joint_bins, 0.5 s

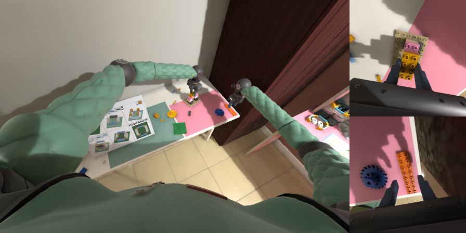R joints 36 40 -44 80 -129 87 -6, 821 -390 53, 0 0 -100, 51 -86 0, 45. L joints 73 8 -103 60 -98 69 11, 893 -79 85, 0 0 -100, -70 -72 0, 30. Torso joints 859. Base. Head 5 55. Camera 139 1 846, 56 5 -83, 9 -100 0

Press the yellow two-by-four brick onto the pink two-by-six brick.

129 127 128 126 128 128 127 105 124 125 127 121 128 126 124 0 128 128 128 128 128 128
